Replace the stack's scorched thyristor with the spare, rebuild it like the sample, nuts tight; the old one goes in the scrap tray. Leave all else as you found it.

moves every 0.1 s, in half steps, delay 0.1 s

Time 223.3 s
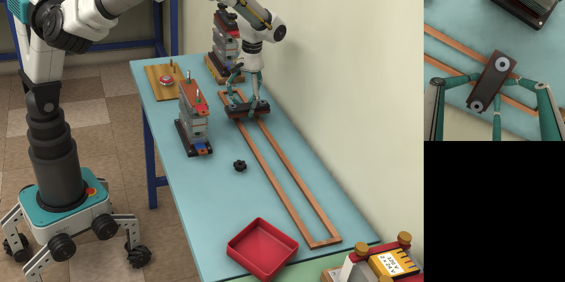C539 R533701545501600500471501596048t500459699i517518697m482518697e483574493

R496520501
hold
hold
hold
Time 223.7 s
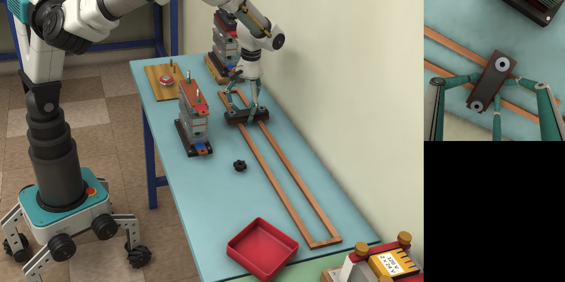C539 R533705545501600500471500596048t500459699i517518697m482518697e484575494

hold
R498500500t500511498i496493498m504493498
Rt500500501i500500501m500500501
Rt500499500i501500500m499500500
Rt500499500i501501500m498501500
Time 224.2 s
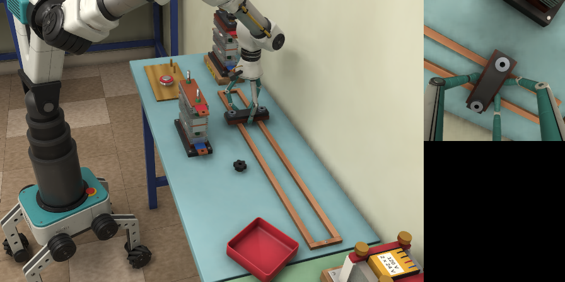C539 R533705545501600500471501596051t500457699i518519697m482519697e485575494

Rt500499500i502501500
Rt500498500i503501500m497501500
Rt500492500i516504501m485505501
Ri519505502m481504502
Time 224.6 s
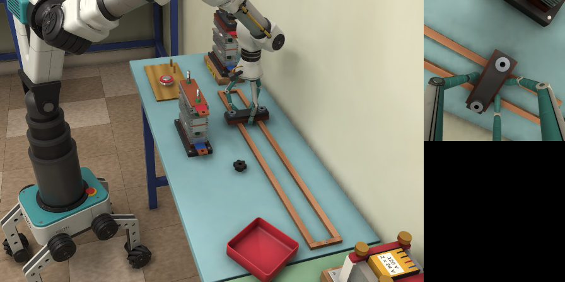C539 R533706545501600500471501596056t500455699i520520697m479521697e485575494

Rt500497500i523505502m481504502
Rt500502500i524505503m480504503
Rt500503500i521504502m485503502
R496504499t500504500i516503502m489501501
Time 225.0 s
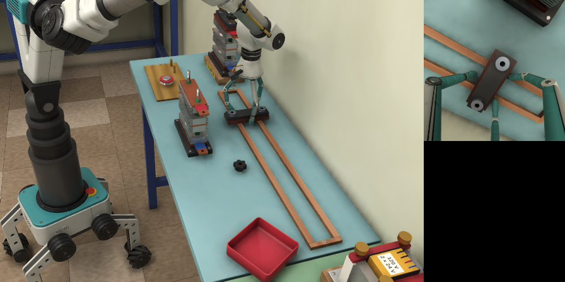C539 R533705545501600500471500596081t500451699i539523698m461524699e484575494

R496496499t500497501i518506501m486504501
R496478499t500495500i502502500m486505501
R496448499t500496500i494500500m491504501e488490483
R494412499i491498500m505499500e474478471
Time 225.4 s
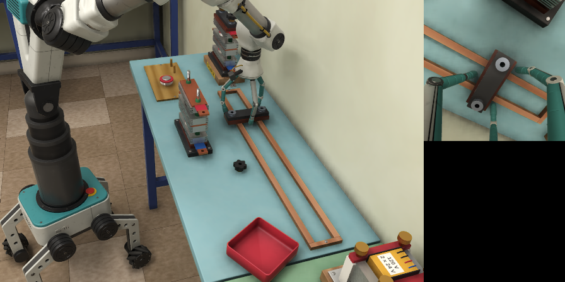C539 R533704545501600500471500596102t500448700i553528700m446528700e483574493

R487386496i494499500m509498499e465480450
R478372489i497499500e456476443
R465370478500484500500t500503500i497498500m501501500
R449372466498456502500i496498500m503498500
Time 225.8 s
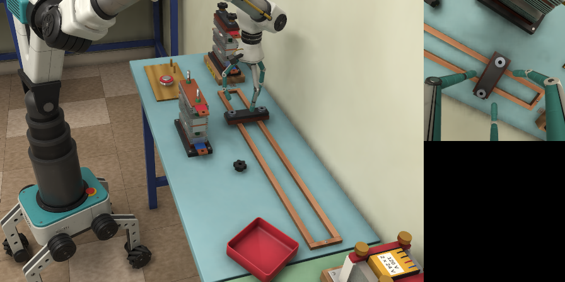C539 R532686544501600500471500596092t500448700i546526700m454527699e476569484

R434382456498426502500t500503500i496498500m505497500
R421396448498402502500t500509499i488493499m514492499
R412408441498390502500t500501500i500500499m502499500
R405416435498384500500t500498500i503502500
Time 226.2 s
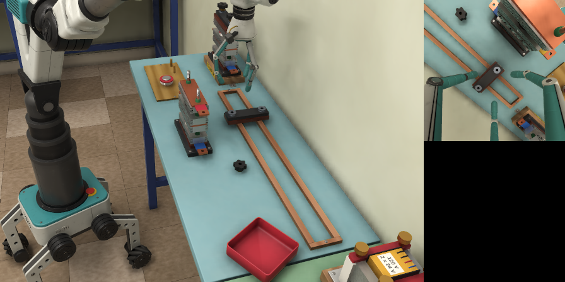C539 R521668537501600500436500576073t500456699i537521699m463521699e464569468

R401422432498382500500
R399426432498382502500
R394438431498384502500
R392456429498384502500
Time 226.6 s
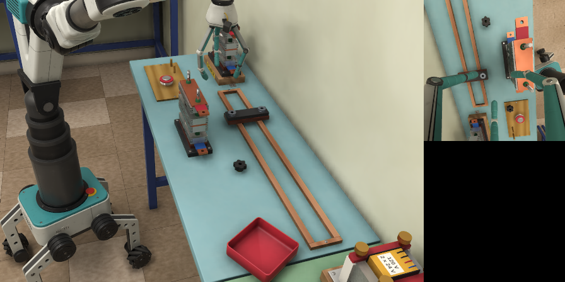C539 R506655525501600501402501521084t500452699i542525700m458524699e452578450

R401492434498404502500
R421538450498438502500
R450566468
R472570485
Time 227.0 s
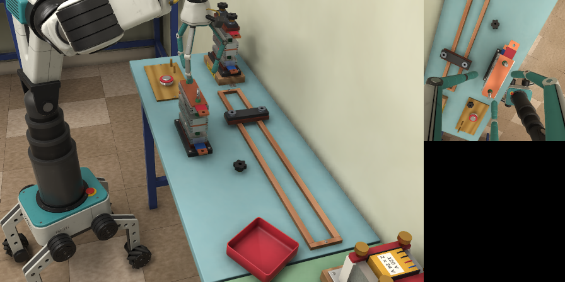C539 R491655515501600501404501472084t500452699i542525700m458524699e442588439

R487552496
hold
R496510501
hold
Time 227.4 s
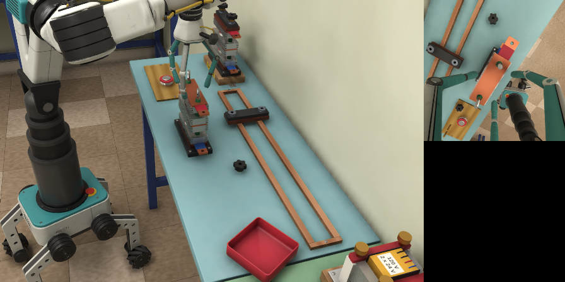C539 R489663514500600500405500470084t500452699i542525700m458524699e442590438

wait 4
R498496502
hold
hold
hold
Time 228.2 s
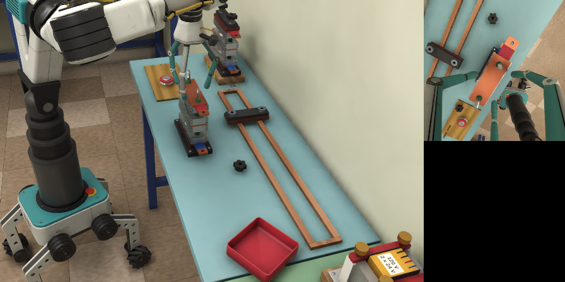C539 R489664514500600500404500470084t500452699i542525700m458524699e442590438

R500516500
R500532500
R500546500
R498546500
R496532501
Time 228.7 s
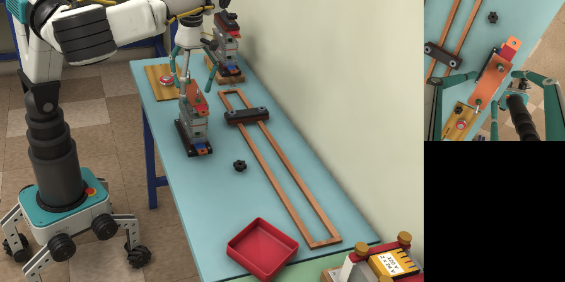C539 R489669514500600500404500470084t500452699i542525700m458524699e443591438

hold
hold
Rt500503500i498498500m502499500
Rt500508500i493496500m507496500
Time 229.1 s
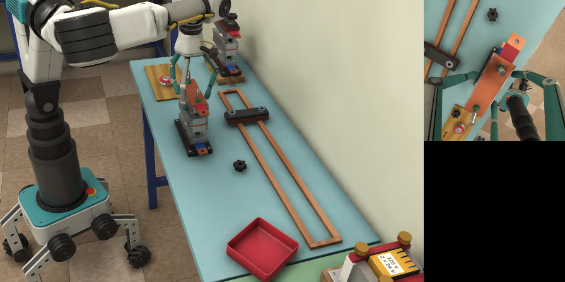C539 R489672514500600500404500470084t500452699i542524700m458524699e443591438

Rt500512500i490494500m510494500
Rt500512500i490494500m510494500
Rt500499500i490494500m499500500
Rt500505499i496496499m504496499
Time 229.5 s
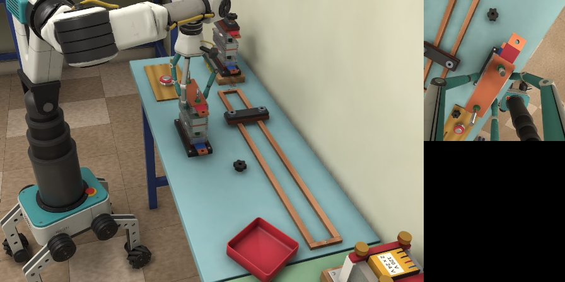C539 R489672514500600500404500470066t500459700i533521700m467521700e443591438

Rt500516497i486490496m517488496
R498498502t500528493i477484492m530482491
Rt500531492i473480490m528480490
Rt500532492i482479493m516479493
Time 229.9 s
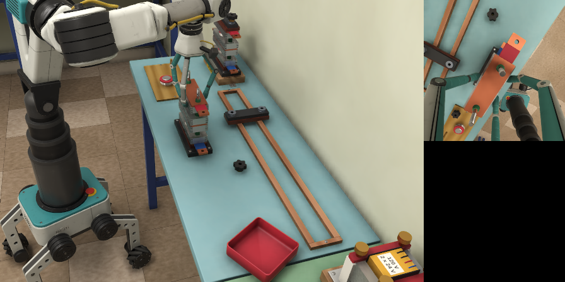C539 R489672514500600500404500470050t500460699i520519697m482519697e443591438

Rt500528494i491478495m507477496
Ri494477496m505476496
Ri495477495m505475495
Rt500529493i496477496m505476495
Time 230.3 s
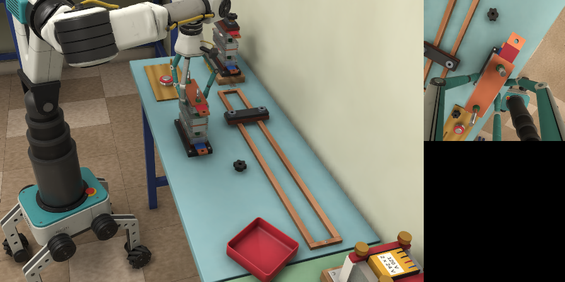C539 R489672514500600500404500470047t500459699i517517697m483517697e443591438

Ri498477496m504476495
R496492501t500529493i500478496m501477496
R494482501t500529494i502478497m499477497
R494470499t500528494i504479497m497478497
R494456501
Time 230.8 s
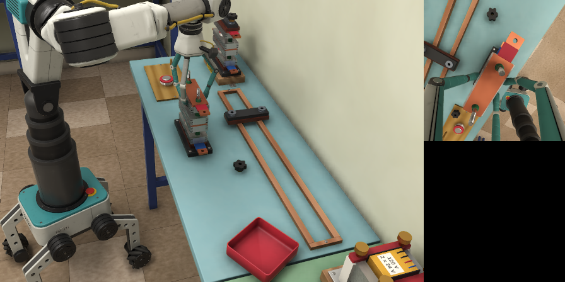C539 R489671514500600500404500470047t500457699i518515697m482515697e442591438

R494458501i504480498
R496464502i504481498m497480497
Rt500529494
hold
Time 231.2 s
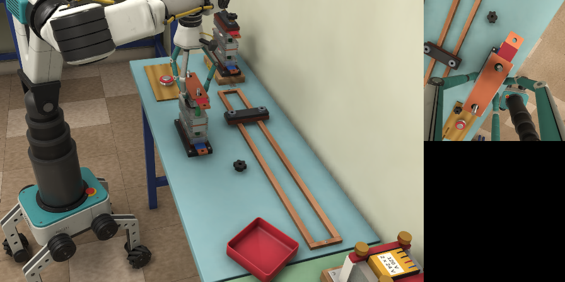C539 R489666514500600500404500470047t500456699i518515697m482515697e442590438

hold
hold
R494482501500500498500
R494472501
R494454501
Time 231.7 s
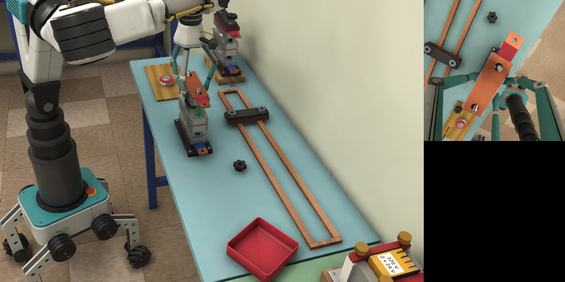C539 R489665514500600500404500470047t500456699i518514697m482514697e441589438

R496444501
R496434501
R498430502500502498500
R508428503500514498500
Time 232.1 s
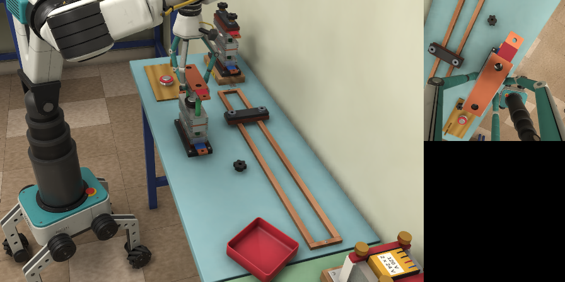C539 R488657513500600500404500470047t500456699i518514697m482514697e440587439

R523430507500526498500
R550446510500538500500
R570464513500546500500
R586482513500548500500
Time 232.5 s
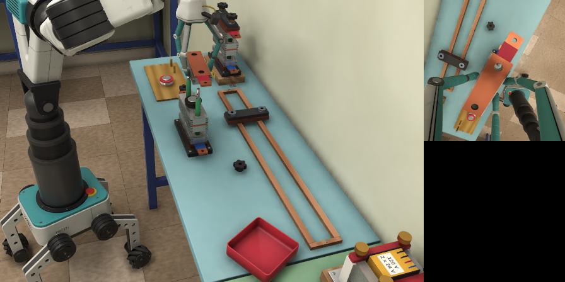C539 R493648514500600500401500485047t500456699i518514697m482514697e443582443

R593490514500550498500
R593492516500550498500
R593492516500550498500
R593494516502548498500i505482498m497481498
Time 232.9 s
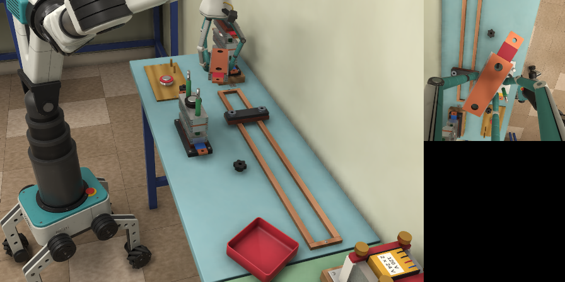C539 R509647516499600499401499513047t500456699i518514697m482514697e451576451

R593498514501548496500
R591504515499548496500
R589512515500550498500
R582528514500550498500
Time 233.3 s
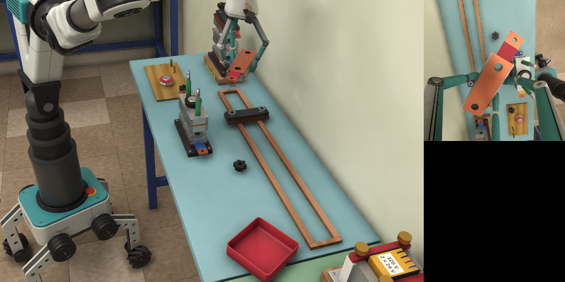C539 R524648519499600500408500539048t500456699i518514697m482514697e459572460

R574546513500550498500
R558562509499550496500
R541574507499550496500
R525582505500550498500
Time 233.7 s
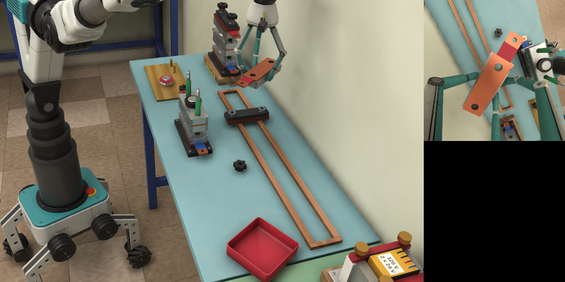C539 R537657521499600500423500563048t500456699i518514697m482514697e467572467

R512586502502548498500
R504588501502548498500
R498590500500548498500
R496590501500550498500
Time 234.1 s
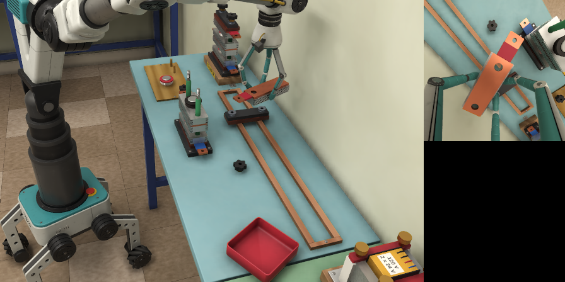C539 R540672521500600500443499582048t500456699i518514697m482514697e471575469

R496590501500548498500
R496592501500540500500
R496592501500530500500
R496584501500518500500e533542508
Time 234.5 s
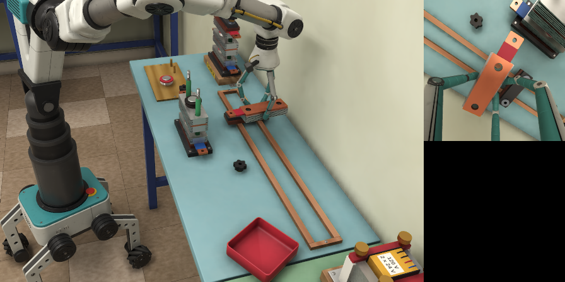C539 R540688521500600500465499594048t500456699i518514697m482514697e475579471

R496574501
R496554501
R496536501
R496522501
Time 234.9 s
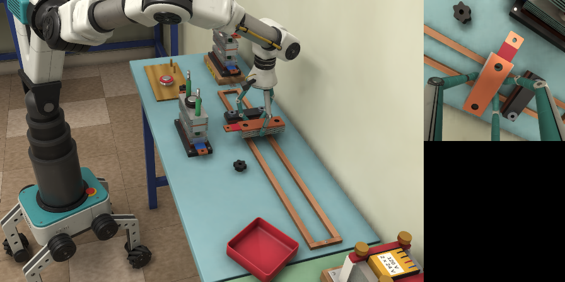C539 R540701521499600501471499596048t500456699i518514697m482514697e479584472

R494516501
R496508501
hold
hold
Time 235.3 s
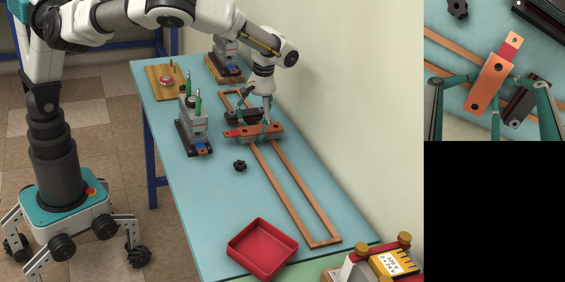C539 R540704521500600501471499596048t500456699i518514697m482514697e479585472

hold
R496498501t500515498i501494499m500494499
Rt500499500i499500500m500500501
Ri501500500m499500500
Rt500499500i502500500m498500500
Rt500499500i503500500m497500500
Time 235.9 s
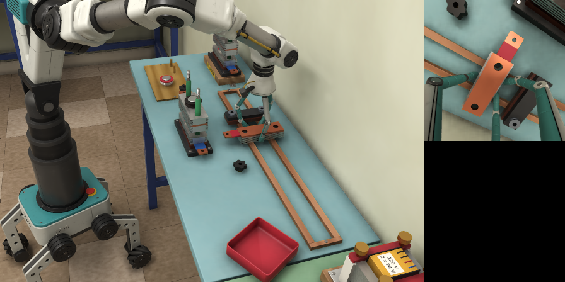C539 R540704522500600501471499596051t500453699i519516697m482516698e480585472

Rt500498500i504501500m496501500
Rt500492500i515506501m485506501
Ri519508501m480508501
Rt500497500i515506501m485506501
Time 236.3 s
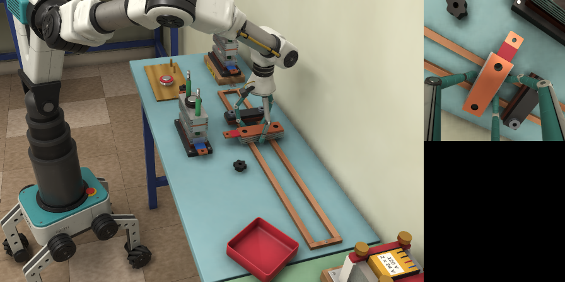C539 R540705521500600500471500596075t500446699i533521698m467521699e480585472

Rt500502501i507502501m493502501
R496488501t500497501i507503501m493503501
R496470501t500497501
R494440499t500499500
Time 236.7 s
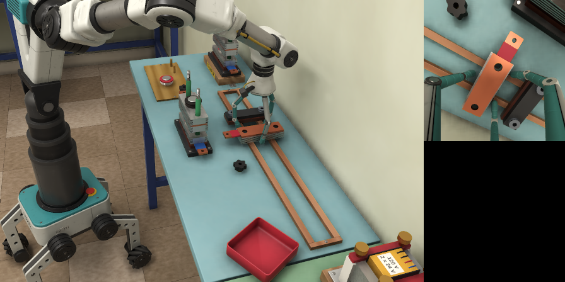C539 R540703521500600500471500596092t500444700i543525699m456526700e479584472

R490408499t500503500i502501500
R478382499500502500500t500504500
R464368499500506500500
R447366497498514500500t500504500i495497500m505497500
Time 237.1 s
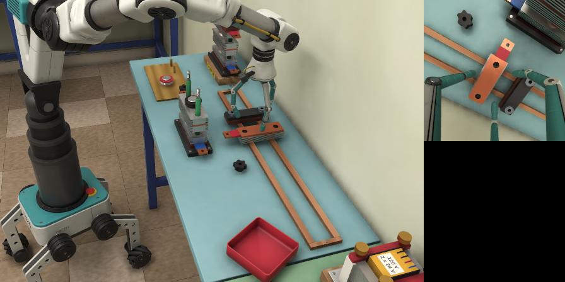C539 R537687521500600501472499596092t500447700i545526699m455526700e472577469

R431370495498524500500t500508500i490494500m509494500
R416378492498532500500t500512500i490494500m510494500
R402388492500536500500t500512500i496497500m504497500
R394396489500538502500t500505500i496497500m505497500e405454466
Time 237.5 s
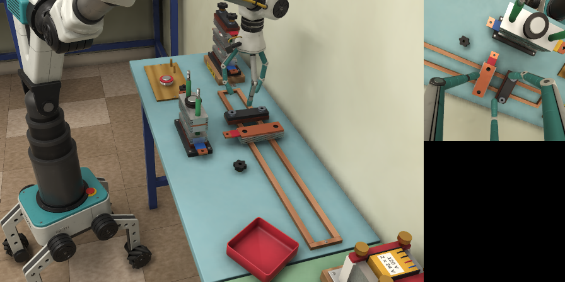C539 R525667520501600500487500599068t500460700i535520699m465520700e458565466

R390400490500540502500t500502499i496498500m504498499e409480451
R386406488500540502500t500509498i486492498m514492497e417506436
R382412489500540502500t500502500i498499500m502499500e421522431
R384444489498536502500i503502501m497502501e431530434
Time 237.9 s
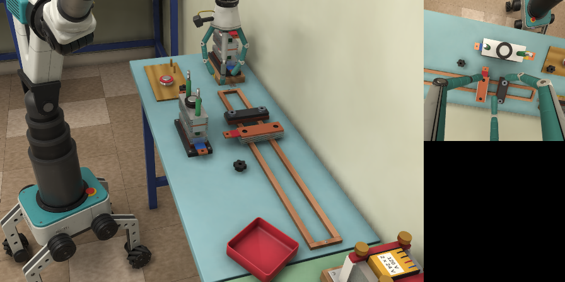C539 R507652518501600501509499600049t500467699i526515698m474515698e442563457

R390494490498528502500e443528447
R412550493498518502500
R445590497
R470600500
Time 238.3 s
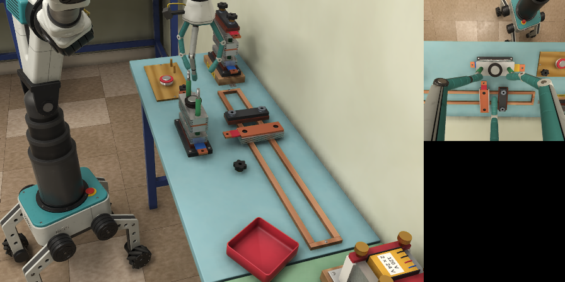C539 R492656517500600500522500598061t500464700i532519700m468518699e435567450

R488588502
R494560501
hold
hold
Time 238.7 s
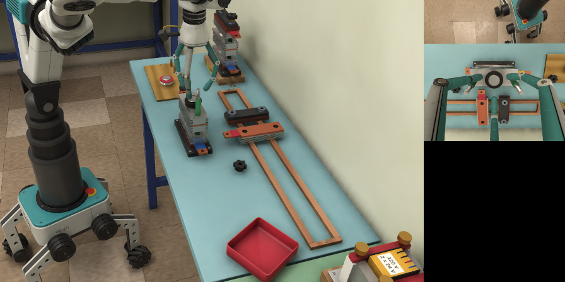C539 R491668517499600500522500597061t500464700i532519700m468518699e438569449

hold
hold
R500508500
R502520500
R502532500
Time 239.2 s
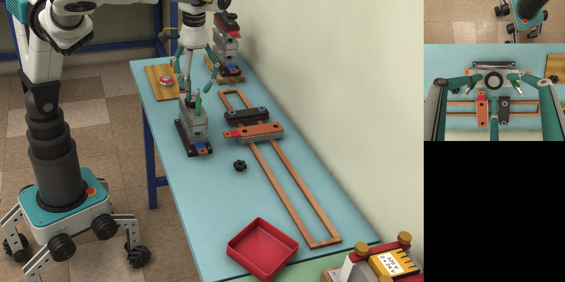C539 R491669517500600500522500597061t500464700i532519700m468518699e439570449

R500538500
R498536500
R498530502
R498518502
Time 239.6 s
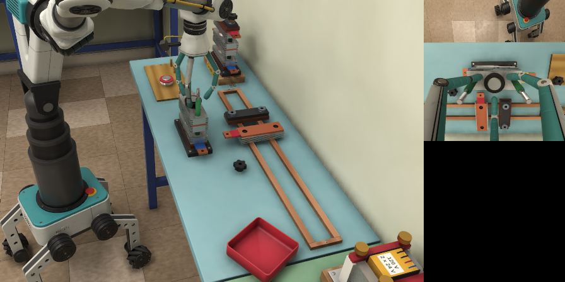C539 R492675517499600500522500597061t500464700i532519700m468518699e442571450

hold
R496502501
Rt500503500i497498500m502499500
Rt500509500i492495500m507496500
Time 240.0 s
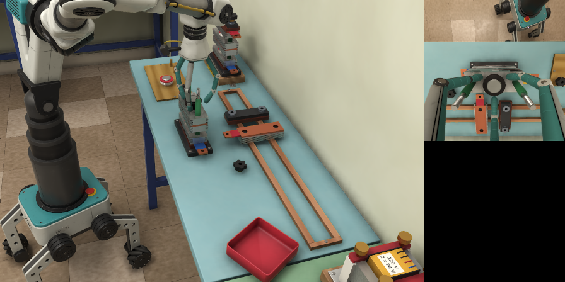C539 R492677517500600500522500597061t500464700i532519700m468518699e443571450

R498498500t500511500i490494500m510494500
Rt500505499i494496498m506496499
Rt500509497i488493496m512493497
Rt500515495i481489493m518490494
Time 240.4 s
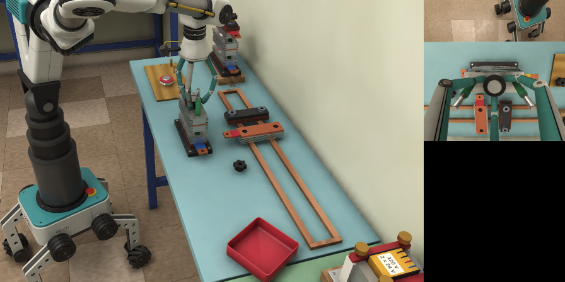C539 R492677517500600500522500597043t500472699i525514699m476514699e443571450

Rt500516496i480489494m519489494
Ri480488494
hold
hold
R498480500
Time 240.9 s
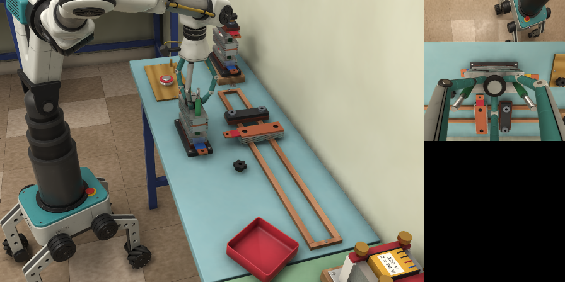C539 R492677517500600500522500597040t500474698i523514699m477513699e443571450

R498458500e483500492
R498424500e471492492
R496394502
R498372498
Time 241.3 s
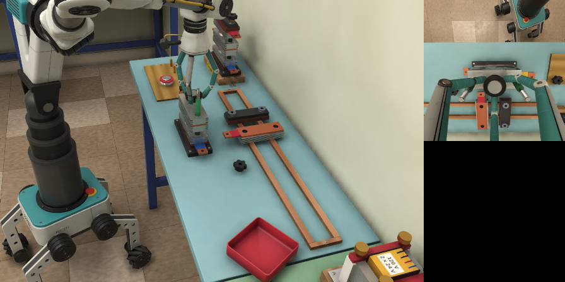C539 R492668517500600500522500597040t500474698i523514699m477513699e439570449

R501364492
R510370468500498500500
R519386443500496500500e466518474
R531424411500492500500t500514496m519490493e482552454
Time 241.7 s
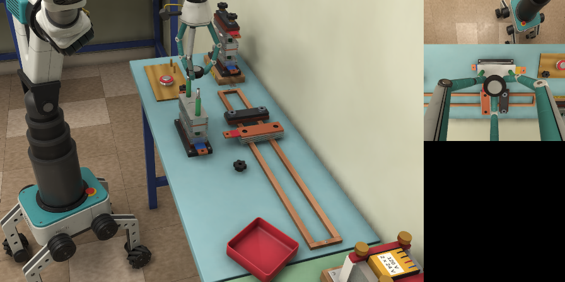C539 R493647513500600500522500598040t500474698i523514699m477513699e431566449

R540464390500488500500e489566447
R547500377500486500500
R549522375498486500500
R547534375498484500500
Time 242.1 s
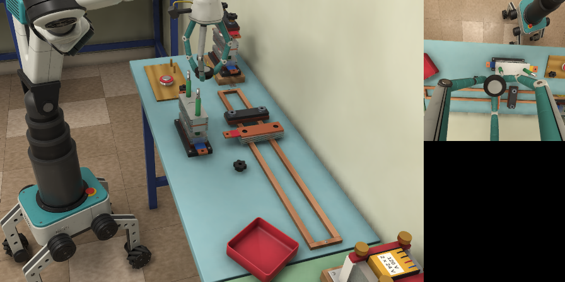C539 R501644494500600501515499599040t500474698i524514699m477514699e428576441

R547538377498484498500
R547540377498484498500
R545540377498484498500
R545540375498484498500
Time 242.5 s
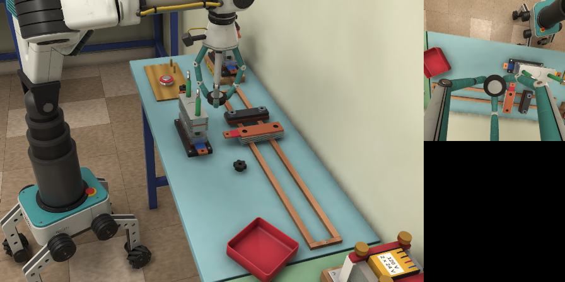C539 R509651474500600501506499600040t500474698i524514699m477514699e427582437

R547540375498484498500
R547538375498484498500
R547538375498484500500
R547538375498484500500
